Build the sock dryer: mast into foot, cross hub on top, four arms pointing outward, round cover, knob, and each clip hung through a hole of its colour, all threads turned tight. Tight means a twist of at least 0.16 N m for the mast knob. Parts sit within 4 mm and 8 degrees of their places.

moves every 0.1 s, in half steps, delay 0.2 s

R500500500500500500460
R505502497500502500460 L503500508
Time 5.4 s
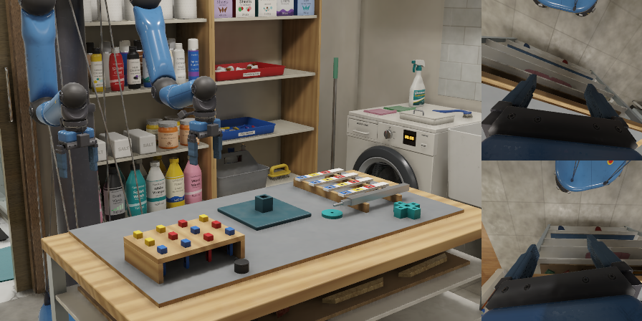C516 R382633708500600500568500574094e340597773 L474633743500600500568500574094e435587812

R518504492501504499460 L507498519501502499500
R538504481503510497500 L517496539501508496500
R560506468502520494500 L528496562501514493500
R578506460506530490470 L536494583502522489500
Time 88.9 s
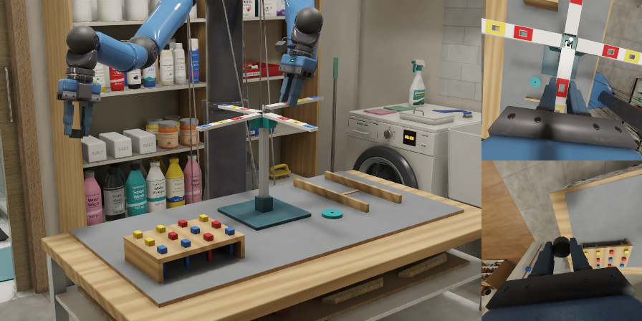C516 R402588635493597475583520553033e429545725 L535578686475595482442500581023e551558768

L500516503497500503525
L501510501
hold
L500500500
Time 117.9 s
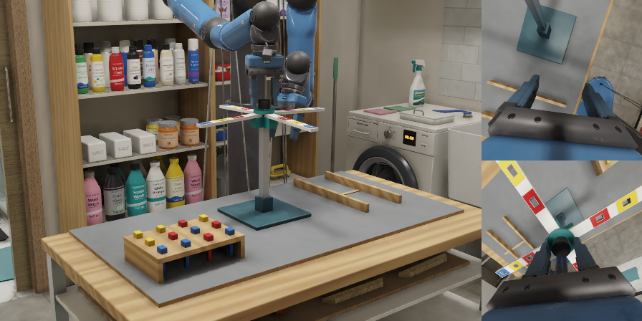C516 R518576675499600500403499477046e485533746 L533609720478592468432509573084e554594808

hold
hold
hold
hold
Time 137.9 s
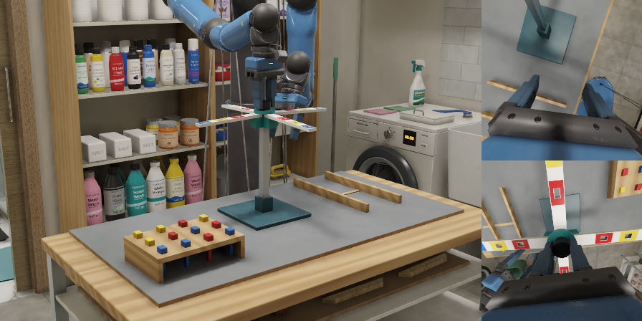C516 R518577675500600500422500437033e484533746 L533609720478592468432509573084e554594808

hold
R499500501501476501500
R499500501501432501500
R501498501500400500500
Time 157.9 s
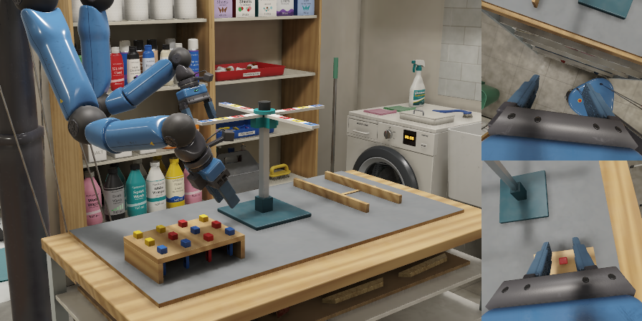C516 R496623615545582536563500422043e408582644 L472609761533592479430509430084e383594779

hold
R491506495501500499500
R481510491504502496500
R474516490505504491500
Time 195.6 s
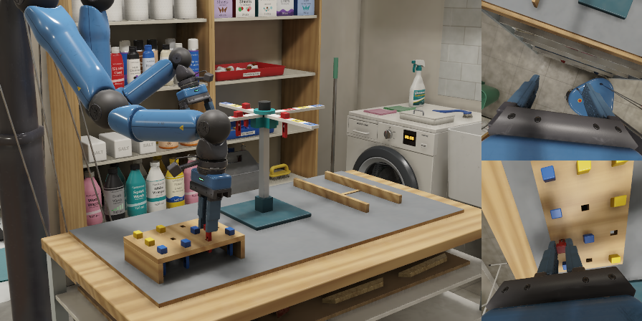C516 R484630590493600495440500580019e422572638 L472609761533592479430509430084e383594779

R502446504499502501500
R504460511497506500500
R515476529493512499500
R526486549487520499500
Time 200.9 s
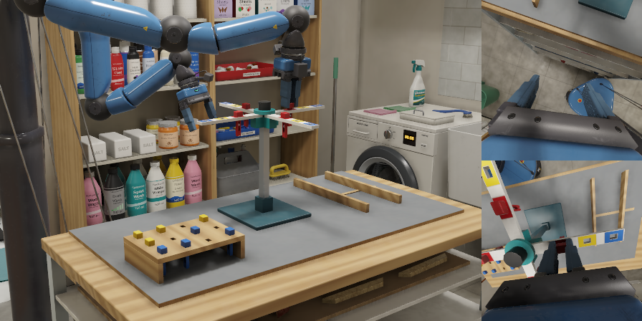C516 R536580687495600507582500558019e459529678 L472609761533592479430509430084e383594779

hold
hold
hold
hold
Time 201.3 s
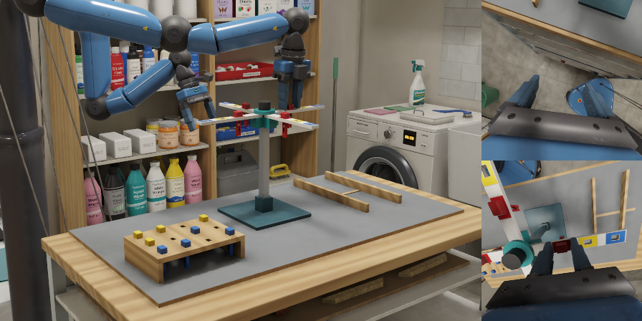C516 R536580687495600507582500558042e459529678 L472609761533592479430509430084e383594779

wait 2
R500488500
R500476497
R504472490502506494500
R506474478506512490500
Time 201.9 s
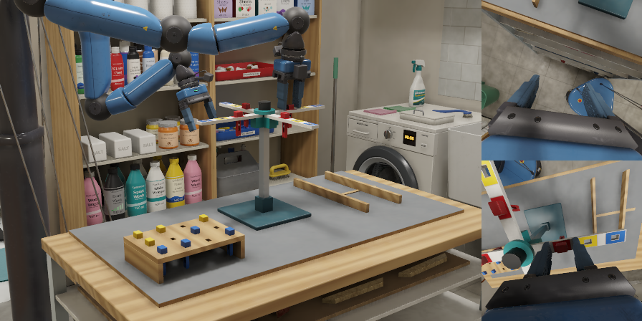C516 R536579687495600507582500558042e460529678 L472609761533592479430509430084e383594779

R509474463511518488500
R510472450515522484500
R508474443514526481500
R503478439514526481500
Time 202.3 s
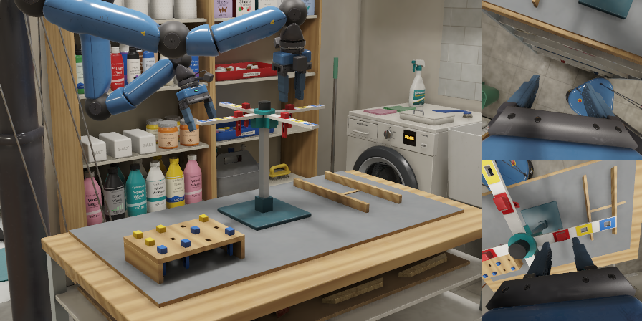C516 R537573683502599511586492551042e458533674 L472609762533592479430509430084e383594779

R498482439516526479500
R491488441517526481500
R484494440517526483500
R475500438518528486500
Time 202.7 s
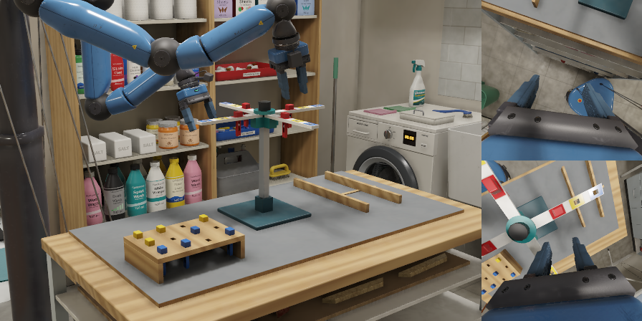C516 R538568670521596520591474531042e453544664 L472609761533592479430509430084e384594779

R465510437519528488500
R457518437521528489500
R444528440521526492500
R431536442521526494500
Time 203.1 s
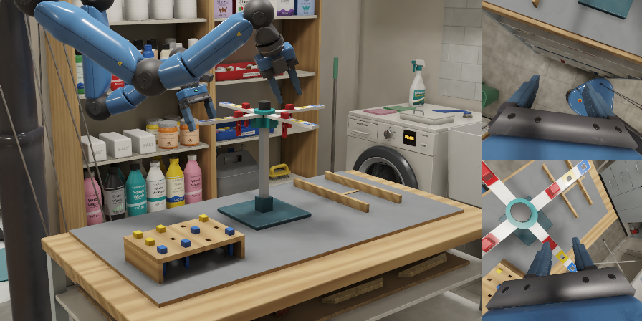C516 R533568656536589527592460507042e444557656 L472609761533592479430509430084e384594779

R426544448521524497500
R424548454520522502500
R422550458519520503500
R421554459517518505500
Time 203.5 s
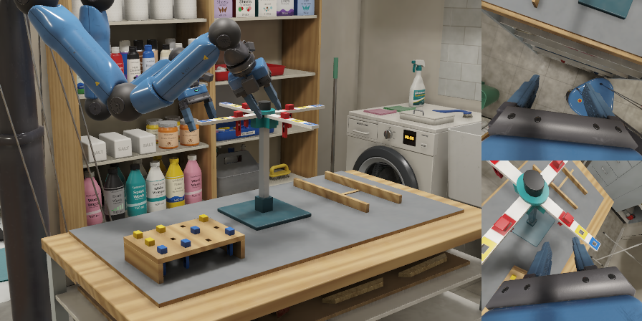C516 R519576643547582533588457482042e429571649 L472609761533592479430509430084e384594779

R421556462516516506500
R420556464516516506500
R420556464513516506500
R420558464513516506500
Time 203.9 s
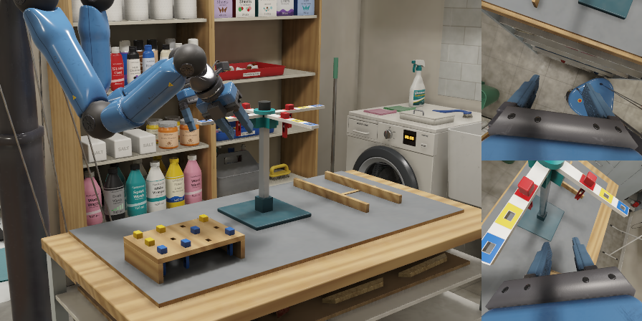C516 R502588634549579537586463464042e413581648 L472609761533592479430509430084e384594779

R420556464515516508500
R420556464513514509500
R423556461513514509500
R422556458515516508500
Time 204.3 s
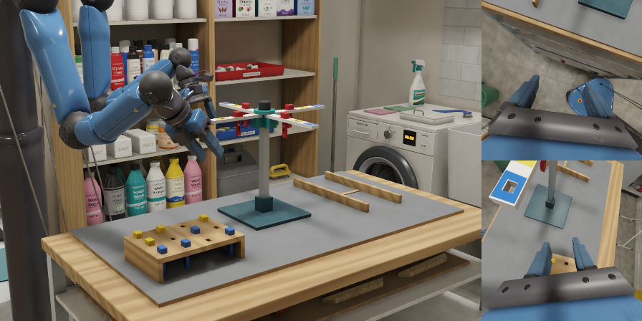C516 R486599627551577539582470452042e398588650 L472609761533592479430509430084e384594779

R424554454516516506500
R425552452516516506500
R427550446516516506500
R431546442517516505500
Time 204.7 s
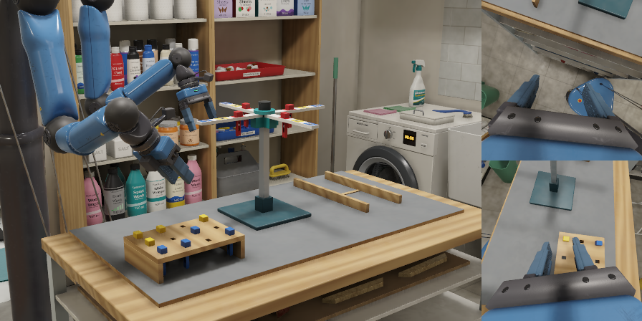C516 R467612617551575542576482438042e388591652 L472609761533592479430509430084e384594779

R443540441517516502500
R454534443517516499500
R467526452514514499500
R478520464511512499500
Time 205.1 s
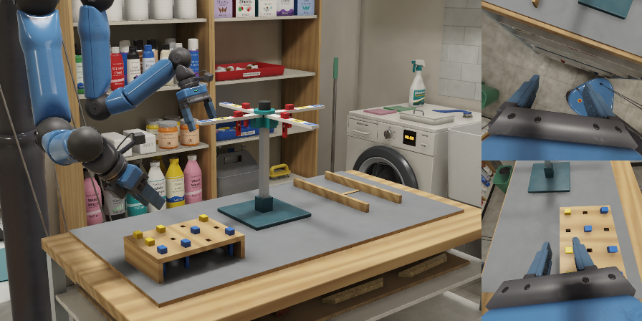C516 R452623605555570545568493427042e384591649 L472609761533592479430509430084e383594779

R489514477507510498500
R495508488504506498500
R498504496
hold
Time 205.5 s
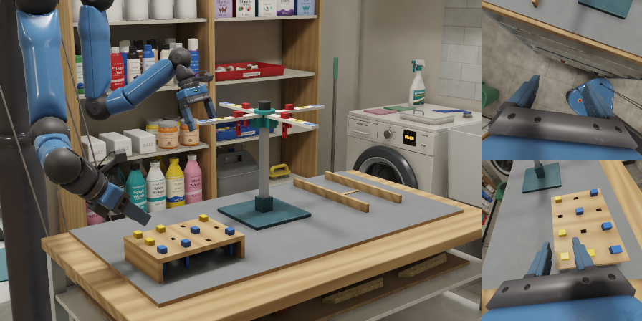C516 R446628596560565546561499421042e383590644 L472609761533592479430509430084e383594779

hold
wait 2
R500504500
R500512500
R500522500
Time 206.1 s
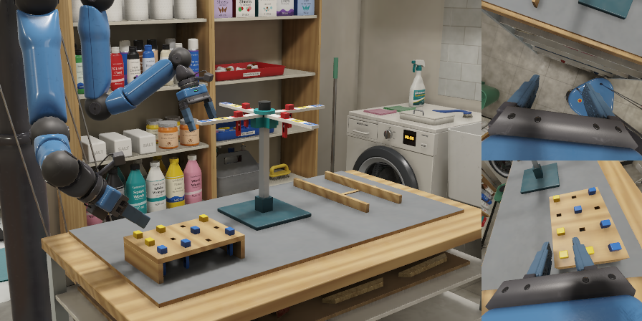C516 R446628596561565546561500420042e383589644 L472609761533592479430509430084e383594779

R500528500
R500524500
R500516500500500500467
R500510500
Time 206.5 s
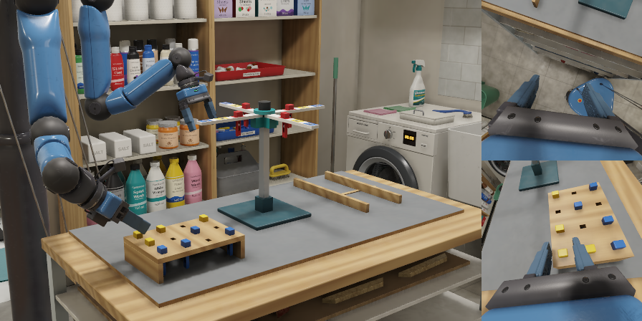C516 R446632596561565546561500420042e383589644 L472609761533592479430509430084e383594779

hold
hold
R499500501
hold
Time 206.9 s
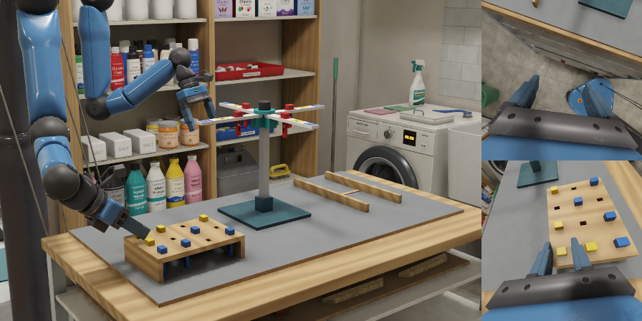C516 R446635596561564546561500420030e383589643 L472609761533592479430509430084e383594779

hold
hold
hold
R500488500
R500472500
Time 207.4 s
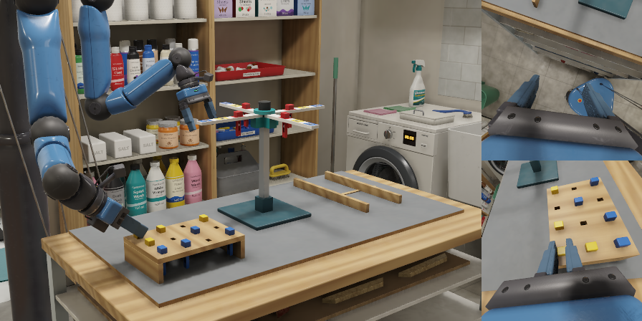C516 R446635596561564546561500420019e383589643 L472609761533592479430509430084e383594779

R500452500
R500438500
R500432500
R501434501
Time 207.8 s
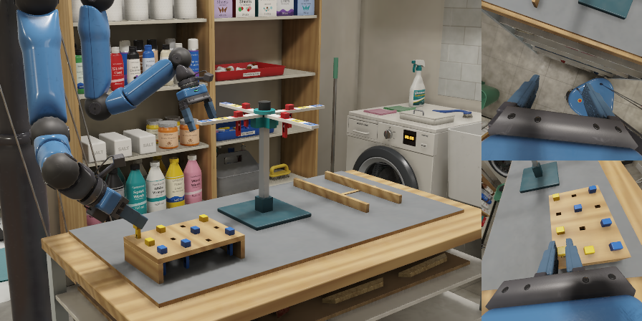C516 R446629596561565546561500420019e383589644 L472609761533592479430509430084e383594779

R504446504499496499500
R509460508491492498500
R525468520480480493500
R545472537471468488500
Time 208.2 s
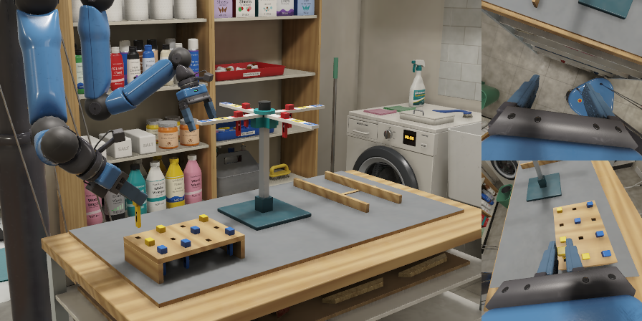C516 R447615596560565546562498421019e383589643 L472609761533592479430509430084e383594779

R566468553459456480500
R581462566450446475500
R582458570444442472500
R581456569442442472500
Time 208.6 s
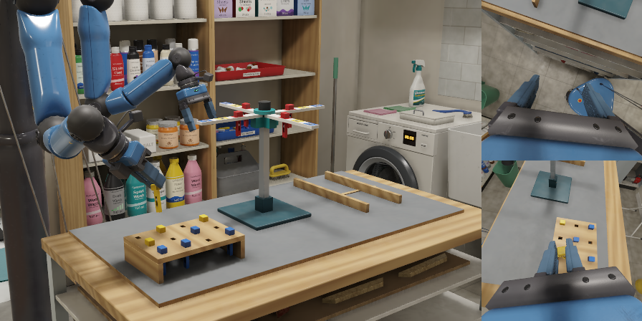C516 R458608605556571544579472445019e387589645 L472609761533592479430509430084e383594779

R576456565443444474500
R572456561443444474500
R567456557442442475500
R563456556440442477500
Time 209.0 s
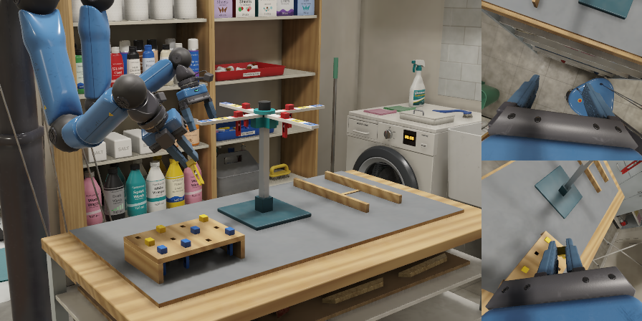C516 R476598620553578535582443501019e393589650 L472609761533592479430509430084e383594779

R561456554439444478500
R557456553437444481500
R553454552435444485500
R551454548437446487500
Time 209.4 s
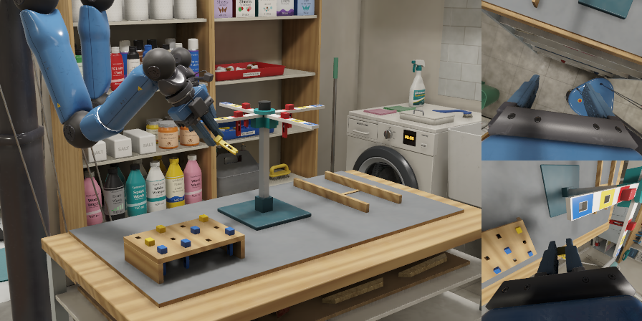C516 R490589632554582521559446560019e401588653 L472609761533592479430509430084e383594779

R548456545436446491500
R547456547433446494500
R545456548433446497500
R544456547434446503500
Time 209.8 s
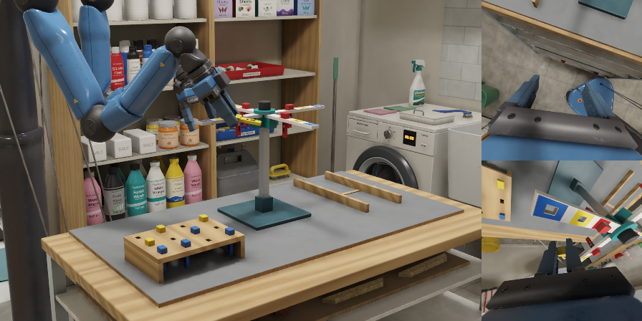C516 R501579643556583502522483596019e411585659 L472609761533592479430509430084e383594779

R542458546432448507500
R542458546431448511500
R543460548433448515500
R544462550435448520500
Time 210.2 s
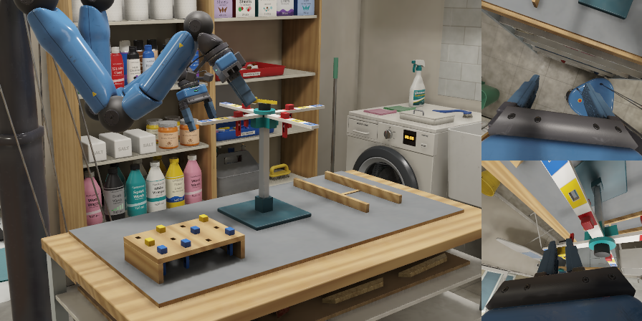C516 R511570653556581482481533592019e421580667 L472609761533592479430509430084e383594779

R544464550435450525500
R546466551435450528500
R549470554437450532500
R550474555440450538500
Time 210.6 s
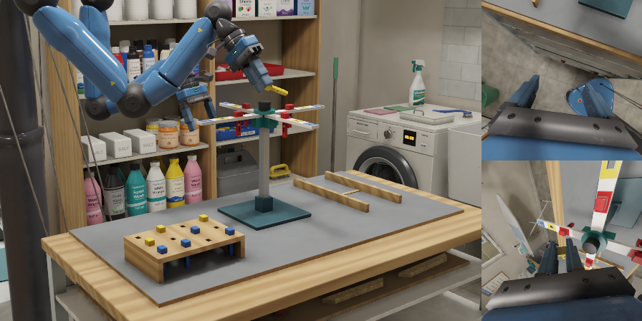C516 R521562664553577464443564552019e431573678 L472609761533592479430509430084e383594779

R553478558443452540500
R556482558444452542500
R559490560446450546500
R560500562449450548500
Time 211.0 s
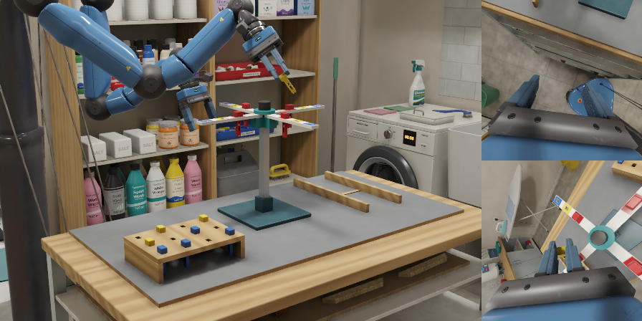C516 R532556677547571449416554497019e440562689 L472609761533592479430509430084e383594779

R556514555456454544500
R547526544464460538500
R530530529475472526500
R515528513485484514500
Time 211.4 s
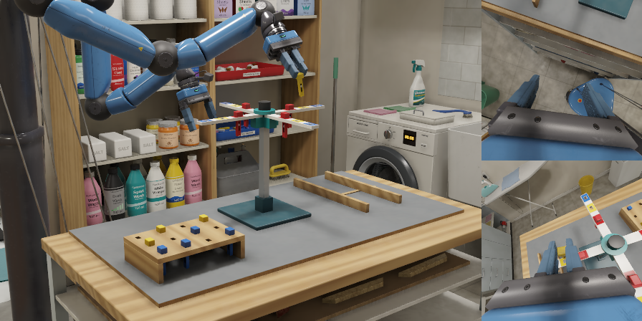C516 R544557688543567440412518457019e448547699 L472609762533592479430509430084e383594779

R506518502493492505500
hold
hold
hold
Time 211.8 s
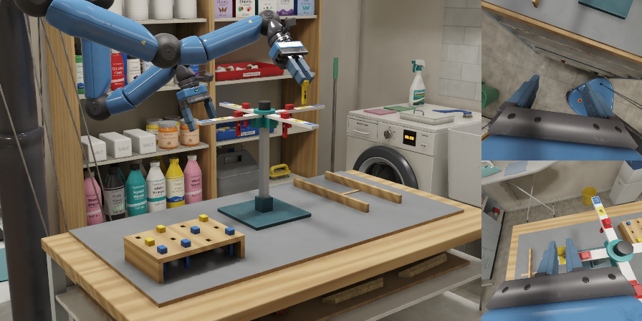C516 R548562692544564437418499443019e449542701 L472609762533592479430509430084e383594779

hold
hold
hold
R500502503
R499504504
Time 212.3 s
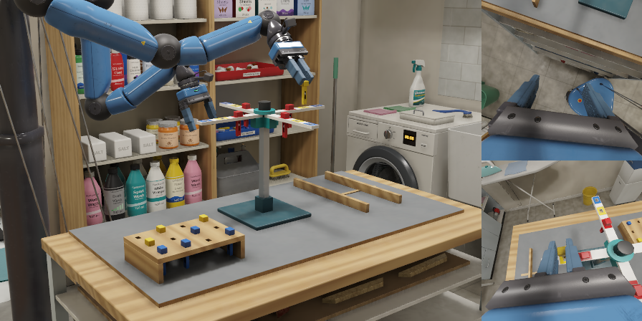C516 R548562692544564437418500443019e449542701 L472609762533592479430509430084e383594779

R499508504
R499512501
R500514500
R500514500
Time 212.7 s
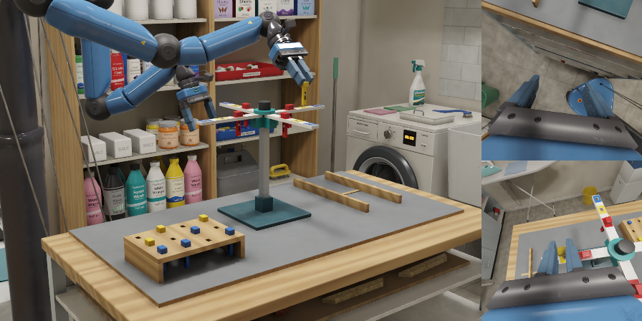C516 R548563692544564437418500443019e449542702 L472609761533592479430509430084e384594779

R499508499
hold
hold
hold
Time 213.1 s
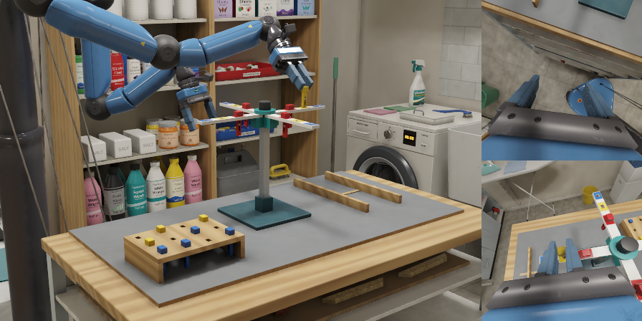C516 R548566693544564437418500443019e449543702 L472609761533592479430509430084e383594779

R500510500
R500522500
R500536500
R500546500
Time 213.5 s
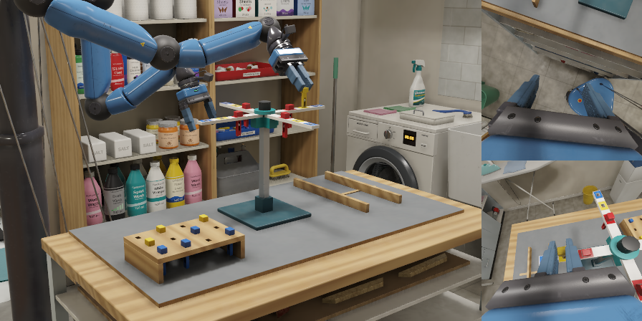C516 R548568693544564437418500443019e449543701 L472609761533592479430509430084e383594779

R497540500
R497526500500500500523
R500512500
R500504500
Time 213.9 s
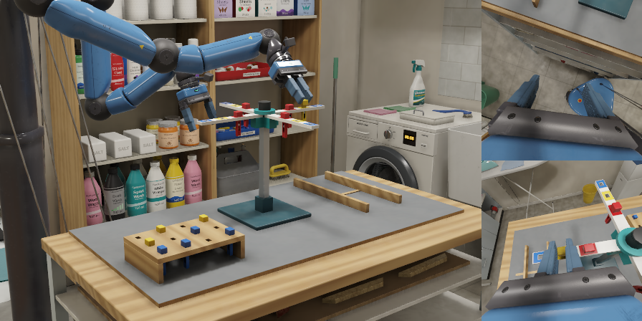C516 R548576692544564437418500443019e448545701 L472609761533592479430509430084e383594779

hold
hold
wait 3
R500486500
R497474497
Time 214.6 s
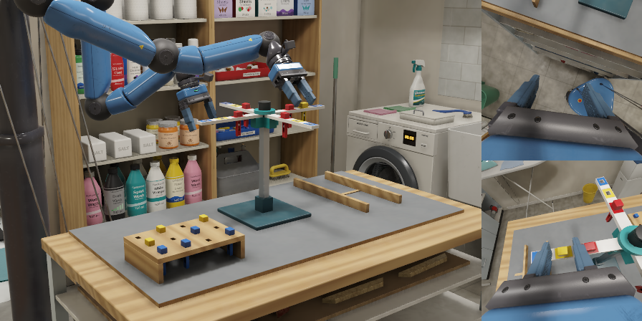C516 R548577692544564437418500443042e448545701 L472609761533592479430509430084e383594779

R488468481
R475468459
R461472433499498499500
R451478414
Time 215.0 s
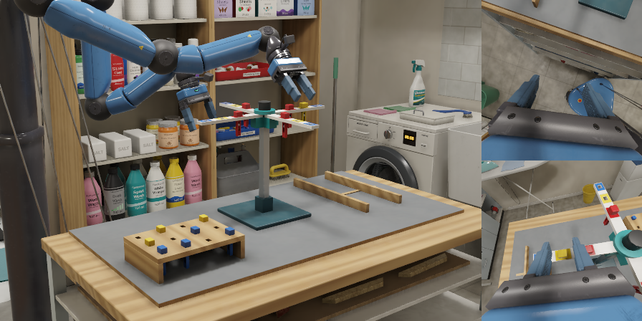C516 R547574692544564437418500443042e447547700 L472609762533592479430509430084e383594779

R446484404499500499500
R445490403
R446498404499500499500
R446504404
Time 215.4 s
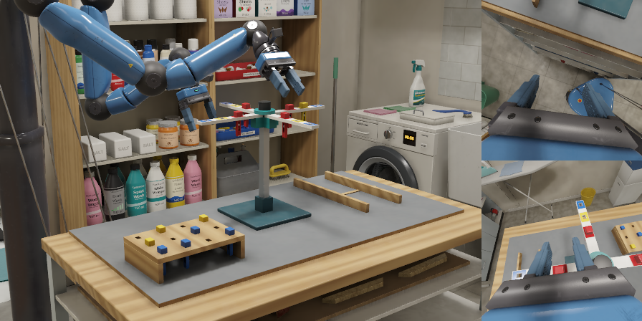C516 R537568674545563437419500442042e440562691 L472609761533592479430509430084e384594779

R446510404499502499500
R445516406
R445520406
R445526408
